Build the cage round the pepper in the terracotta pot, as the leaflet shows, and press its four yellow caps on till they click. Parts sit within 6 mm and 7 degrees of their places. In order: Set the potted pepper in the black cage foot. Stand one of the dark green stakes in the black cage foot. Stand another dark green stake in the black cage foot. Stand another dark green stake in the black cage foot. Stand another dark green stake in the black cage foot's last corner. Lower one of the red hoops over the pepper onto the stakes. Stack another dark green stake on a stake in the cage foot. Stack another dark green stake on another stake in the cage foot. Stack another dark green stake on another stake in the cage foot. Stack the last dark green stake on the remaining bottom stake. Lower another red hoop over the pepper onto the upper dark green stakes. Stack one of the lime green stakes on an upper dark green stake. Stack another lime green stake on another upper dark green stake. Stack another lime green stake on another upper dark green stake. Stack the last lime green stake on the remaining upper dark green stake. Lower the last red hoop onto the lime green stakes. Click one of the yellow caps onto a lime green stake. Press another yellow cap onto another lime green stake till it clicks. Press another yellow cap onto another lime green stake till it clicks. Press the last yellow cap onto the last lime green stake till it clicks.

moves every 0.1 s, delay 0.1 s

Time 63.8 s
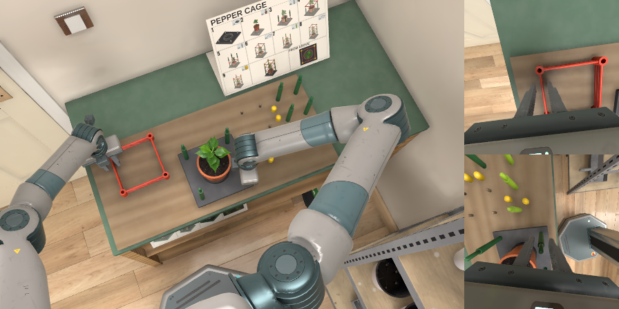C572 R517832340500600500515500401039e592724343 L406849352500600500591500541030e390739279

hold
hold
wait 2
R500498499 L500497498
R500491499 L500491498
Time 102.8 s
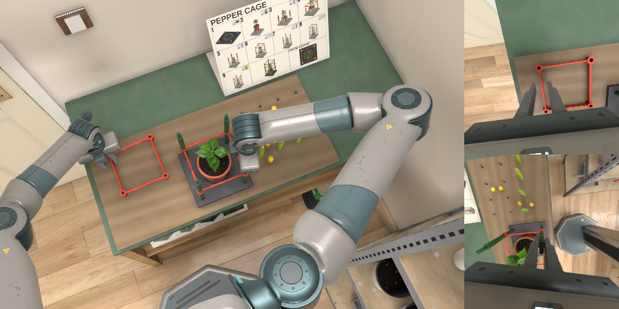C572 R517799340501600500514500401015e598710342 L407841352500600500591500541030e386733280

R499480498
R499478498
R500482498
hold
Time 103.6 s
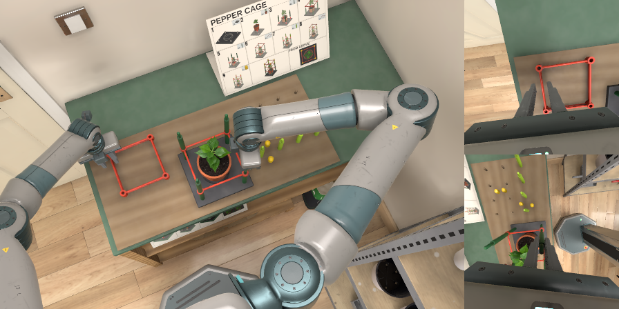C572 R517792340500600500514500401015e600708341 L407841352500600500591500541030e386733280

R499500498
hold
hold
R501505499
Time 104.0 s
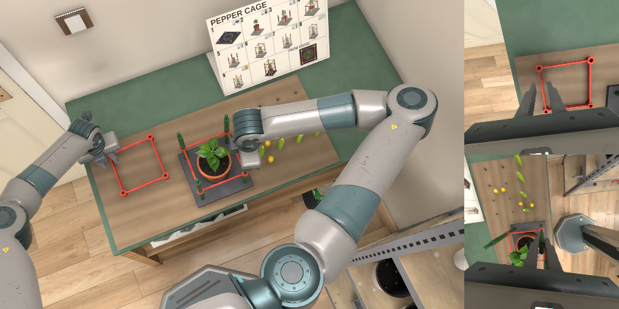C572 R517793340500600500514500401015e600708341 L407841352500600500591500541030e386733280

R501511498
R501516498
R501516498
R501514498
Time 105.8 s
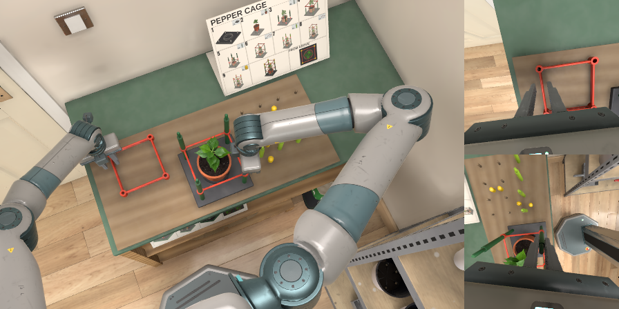C572 R517801340500600500514500401015e599711341 L406846352500600500591500541030e387735280

R500506499 L500515498
R499509498 L500508498
R499509498
R500506498
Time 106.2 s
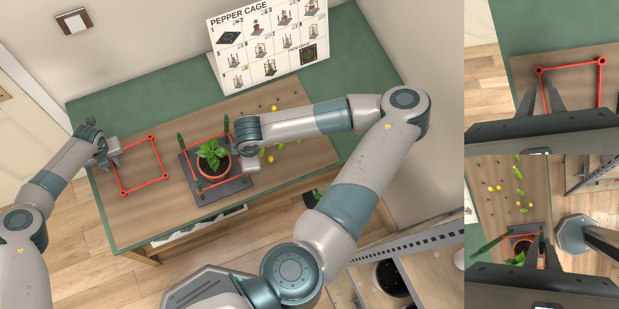C572 R517804340500600500514500401015e598711342 L406851352500600500591500541030e391740279

hold
hold
R500499499500500500524 L500498499500500500470
hold
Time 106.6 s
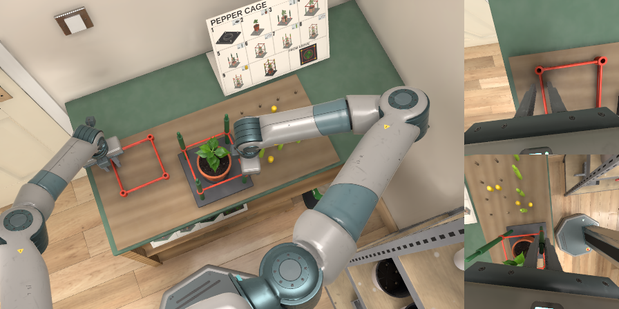C572 R517805340500600500514500401015e598712342 L406851352500600500591500541030e391741279

hold
L500499498
R499497498 L500498498
R499492498 L500491498
R500484498 L500480498e492485502
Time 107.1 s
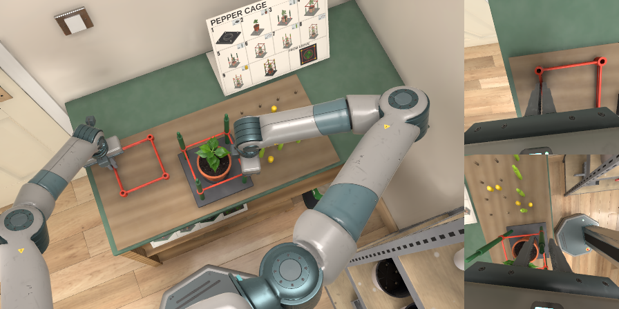C572 R517805340500600500514500401039e598712342 L406851352500600500591500541005e392741280

R506475499 L501462498e482472502
R513471501501501500500 L502447498e477462501
R528483506500506500500 L506437498e479457503
R540501512500511500500 L509434497e482456502
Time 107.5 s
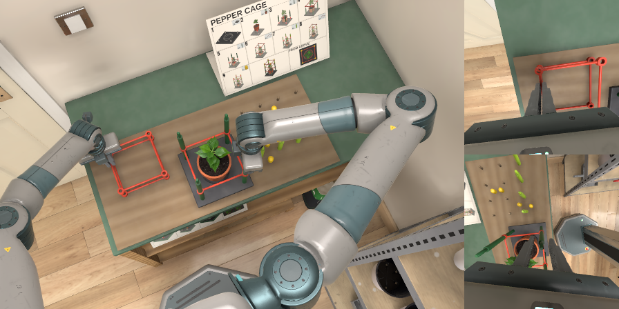C572 R519798341500600500514500401039e601709340 L407840352500600500591500541005e385732280

R547519520500516500500 L514433497e488457504
R545528526500518500500 L518434498e492460503
R539533531500520500500 L523435498e498460505
R533535535501520500500 L526438498e502463505
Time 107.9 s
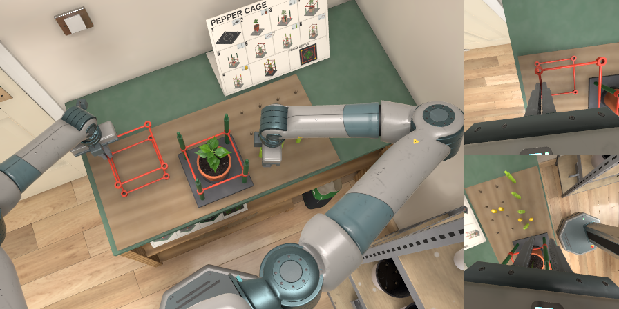C572 R534802347500600500497500400039e612706330 L411817352499600501591500541005e378715280

R527536538501520500500 L531441497e508464508
R522537539501519500500e490507510 L537444496500501499500e512466508
R516539538501515500500 L543448496
R511538535501511500500 L548451496
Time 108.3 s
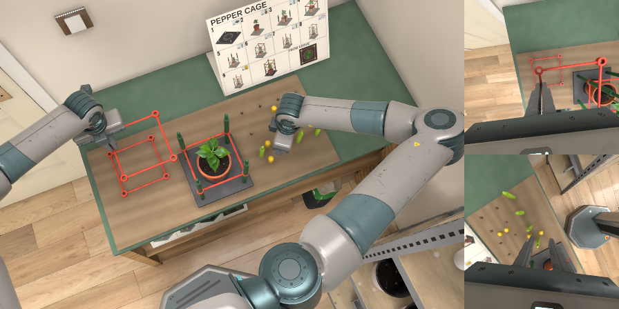C572 R545815361500600499472499404039e613708329 L422796352500600500591500541005e379701282

R506534522 L552459495
R502525510 L556465495
R500513502 L560474495e539487517
L563483494e543491517
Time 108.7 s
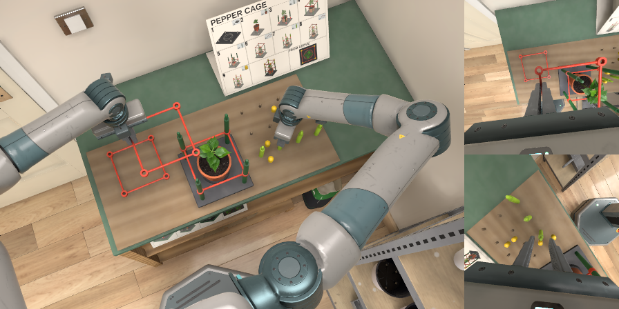C572 R548828371500600499463499407039e608712334 L440780351500600501592500540005e387692286

L565494494e548498518
L563504495e548505516
L550516496
R499499499 L534523497500501499500
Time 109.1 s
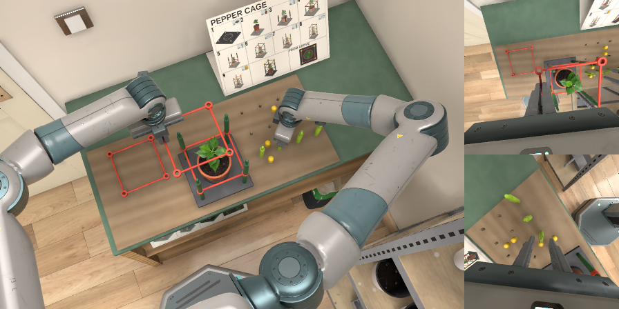C572 R548829371500600500463500407039e607712334 L460776350500600500592500540005e403689292

L517521498
L506515498
L500509498
L500505497
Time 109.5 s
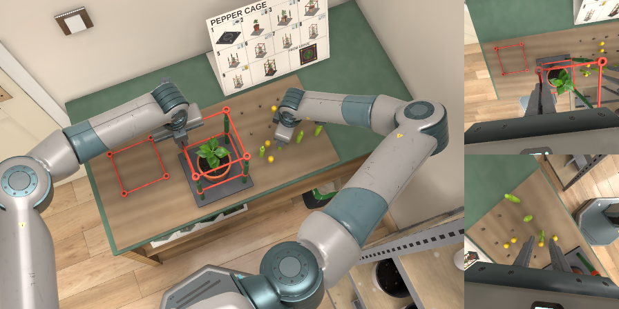C572 R547830371500600500463500407039e607712334 L472784350500600500592500539005e410695294

L500502498
hold
L500500499
hold
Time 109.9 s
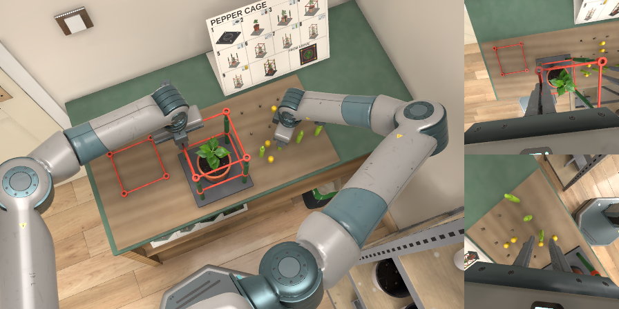C572 R547829371500600500463500407039e607712334 L472786350501600500592500539005e410696295

hold
hold
L499503497
L499507497
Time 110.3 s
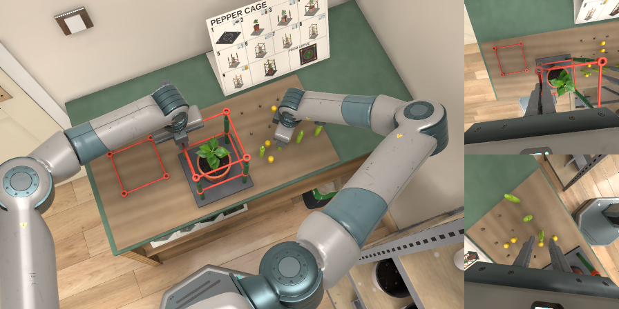C572 R548830371500600500463500407039e607712334 L472786350501600500592500539005e410696295

L499511497
L499512498
L500511498
L500509498
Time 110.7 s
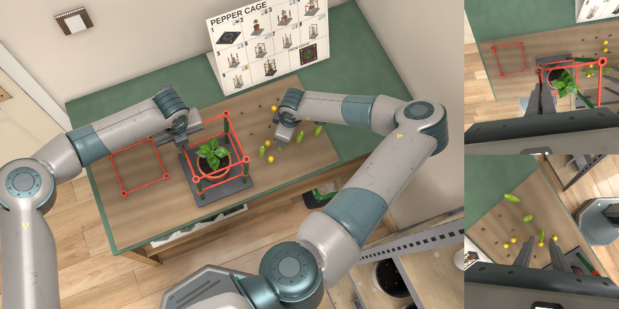C572 R547830371500600500463500407039e607712334 L472790349501600500592500539005e410698295

L500505498
hold
hold
hold
R500506498
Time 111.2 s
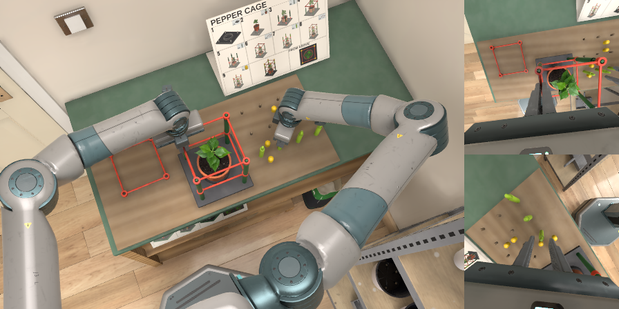C572 R547829371500600500463500407039e607712334 L472793349501600500592500539005e410700295

R500514498 L499500499
R500525498 L499504499
R499530499501500499500 L499510498
R499527499 L500513498
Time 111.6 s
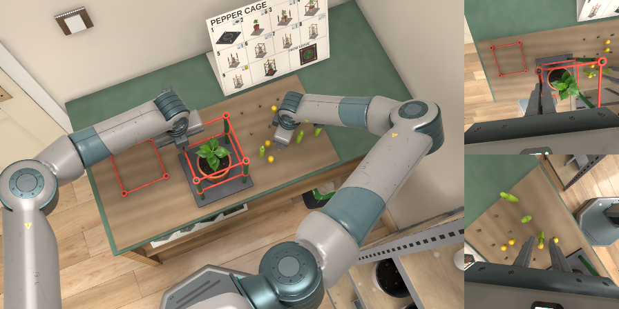C572 R548836371500600500463500407039e605714336 L472793349501600500592500539005e410701295

R499519499 L500514498
R500509498 L500509498e506504501
Le505501501
hold
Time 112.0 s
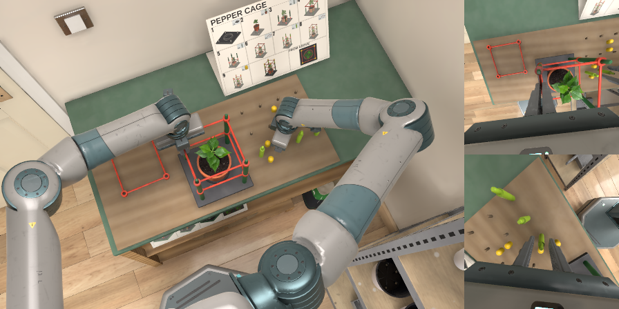C572 R547843371501600500463500407039e602718338 L472798349501600500592500539005e411704295

R500499498500500500462 L500499498501499500513
R499499499
hold
L499499499
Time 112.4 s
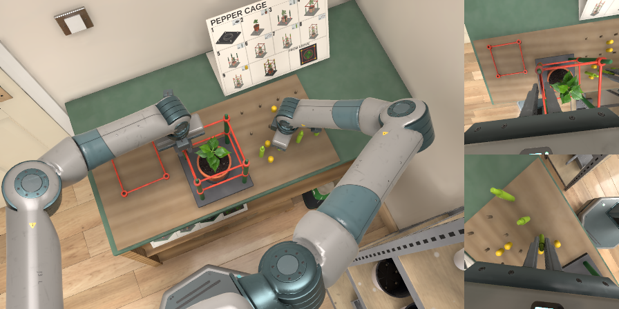C572 R548843371501600500463500407015e602718338 L472798349501600500592499540018e411703295

R499497499 L499498498
R499490499 L499491498
R499481499 L498482498
R498469498 L489471499
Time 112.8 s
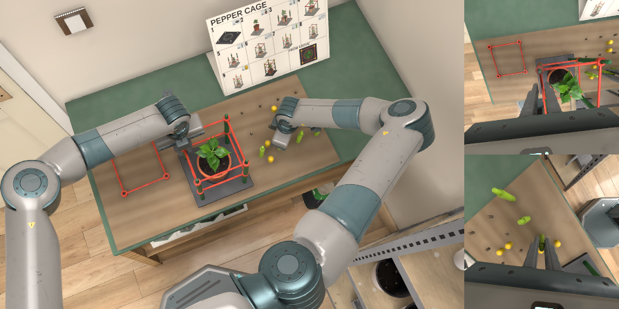C572 R548842371501600500463500407015e602718338 L472798349501600500592499540018e411702295

R495459497 L477468499
R487449497 L461481500
R480444496 L448501501
R472442496e501493500 L443520502e469512490
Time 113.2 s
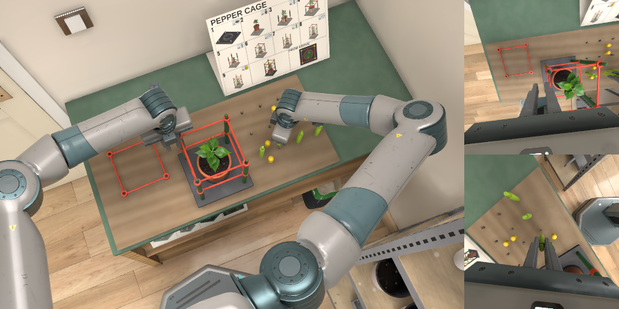C572 R545826371500600501463501407015e606713335 L463788350500600501592499540018e404696293

R468442495e497488505 L443530502
R466444494e492489509 L447536501
R464444494e487489513 L449539501500499501500
R462447492e483491516 L451541500
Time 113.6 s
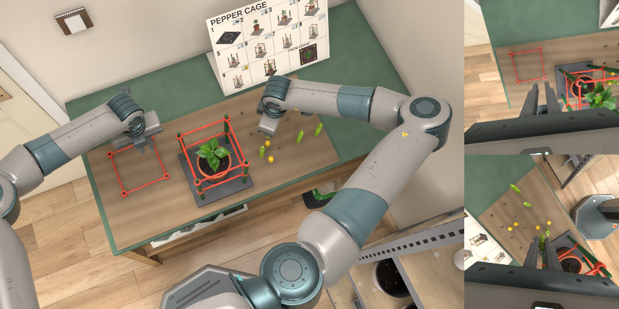C572 R533806369500600501463501407015e606708335 L443799351501600500592499540018e392701289

R459448493 L452543501500499501512
R457450493 L453545501
R455451493 L454546501
R452454492 L456547500
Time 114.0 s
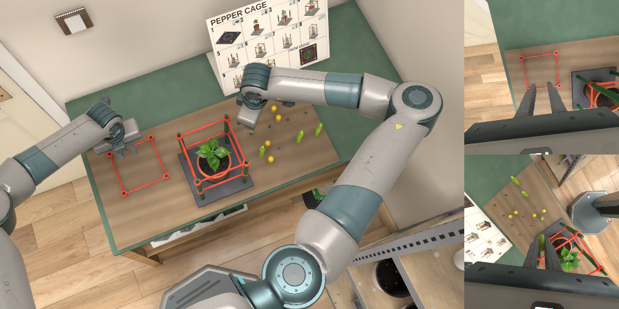C572 R519787367500600501463501407015e600705341 L426815351500600500591500541030e386712285

R450457492 L457548500e498535491
R448460491 L461548500e503535492
R446464491 L466547500e509535494
R442469491 L478539500
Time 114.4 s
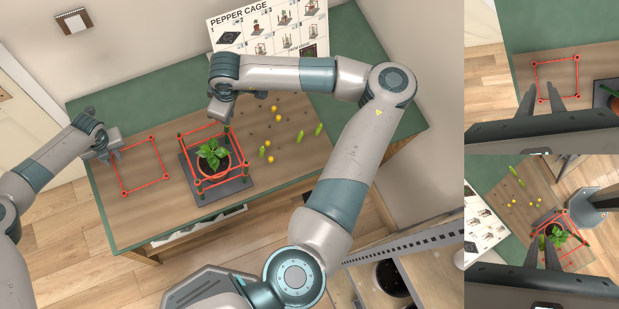C572 R503774365501600500463501407015e587702350 L412831352500600499591500541030e383724281

R440476491e443488524 L489529499
R438486491 L497515499
R439496490
R451509491
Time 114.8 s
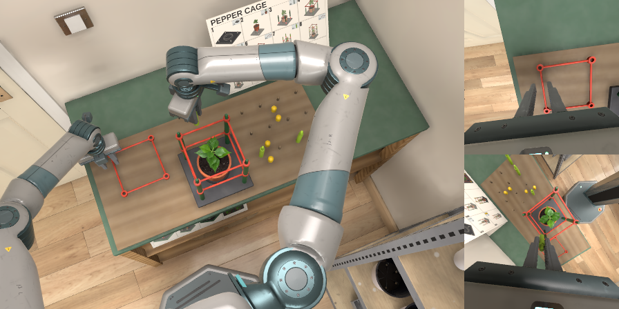C572 R479765362501600500463500407015e566697358 L406843352500600500591500541030e387733280

R467518493
R484519496
R494514498
R499508499
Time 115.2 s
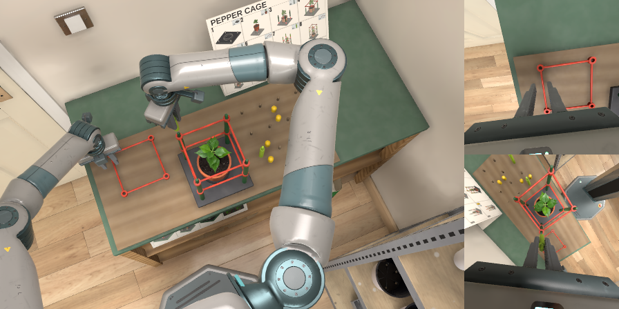C572 R468771360501600500463500407015e553700362 L406843352500600500591500541030e387733280

hold
R499501498
hold
R500500498
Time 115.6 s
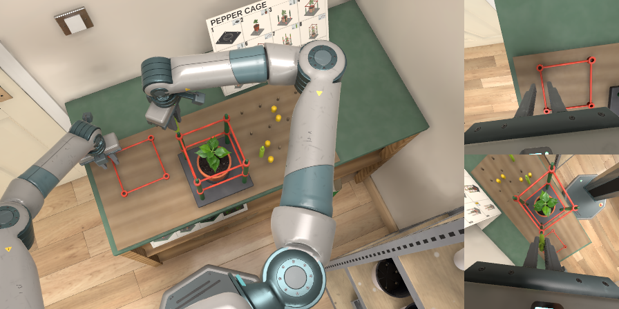C572 R468772360500600500463500407015e552701362 L406843352500600500591500541030e387733280

hold
hold
R500499498
R499500498
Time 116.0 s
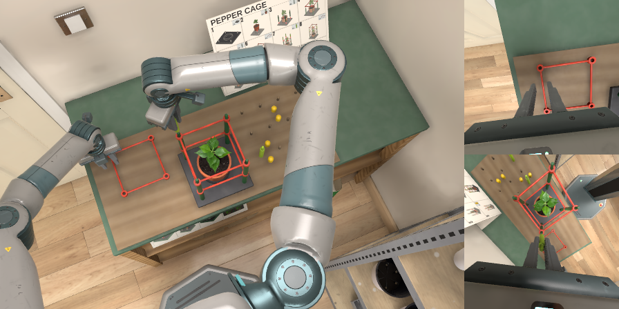C572 R468773360500600500463500407015e552701362 L406843352500600500591500541030e387733280

R499505498
R500510498
R501515499
R501516499
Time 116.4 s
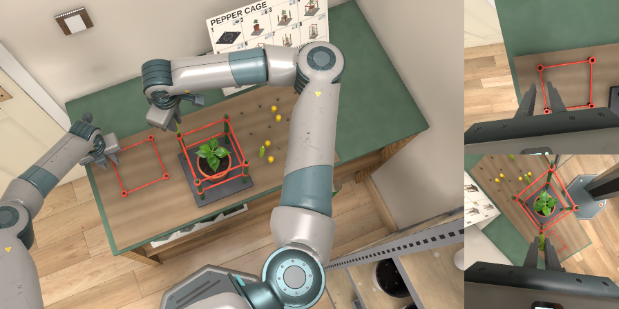C572 R468775360501600500463500407015e552702362 L406843352500600500591500541030e387733280

R500514499
R500511498
R500506498
R500502498
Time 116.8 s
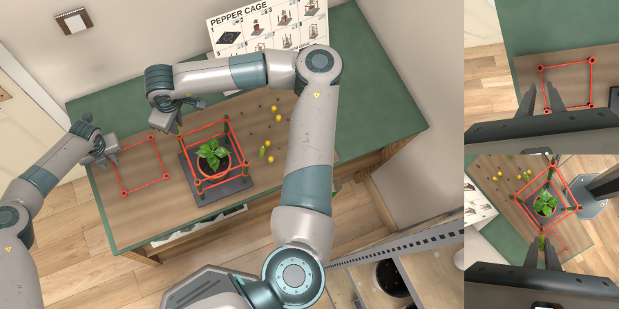C572 R468781360501600500463500407015e552705362 L406843352500600500591500541030e387733280

hold
hold
R500503498
R499506499
R499509499
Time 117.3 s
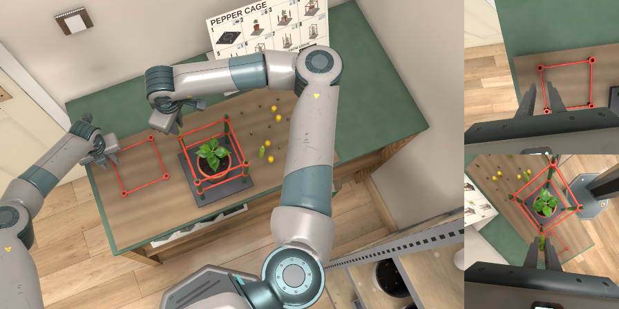C572 R468782360500600500463500407015e552706362 L406843352500600500591500541030e387733280

R499509499500500500524
R500506498
hold
hold
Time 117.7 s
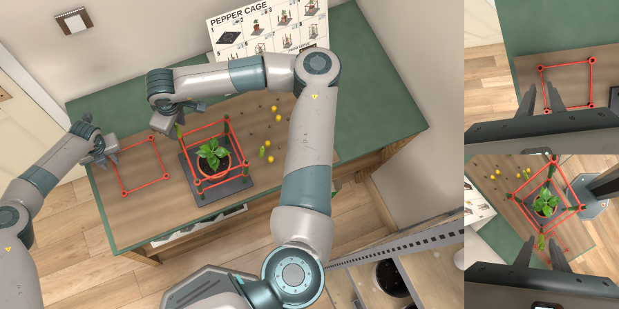C572 R468785360501600500463500407039e552708361 L406843352500600500591500541030e387733280

R500497498
R499491498e499492501
R500481499e499488501
R504468499
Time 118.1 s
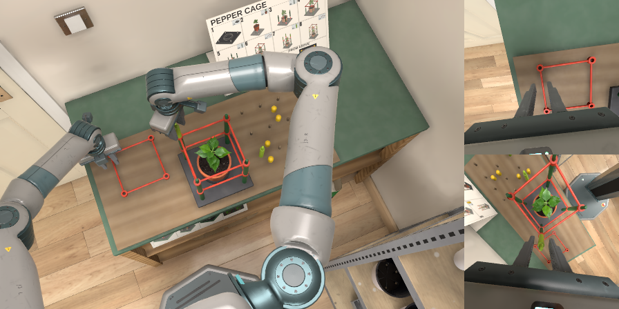C572 R468784360500600500463500407039e552707362 L406843352500600500591500541030e387733280

R512460499500501500500
R529465499500504500500
R545477500500507500500
R558494501500512500500
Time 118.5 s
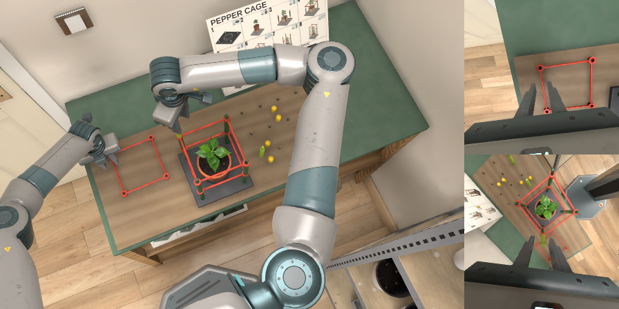C572 R474771360500600500461500408039e557701361 L406843352500600500591500541030e387733280

R562505502500516500500
R562516502500519500500
R560523502500519499500e553506475
R557529501500519499500
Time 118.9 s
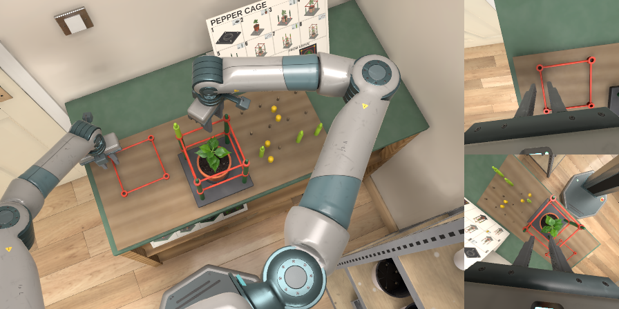C572 R494773362499600501446500416039e579701354 L407843352500600500591500541030e387733280

R554533501500519499500
R551539501500520500500
R547544501500520500500
R542549500500519500500
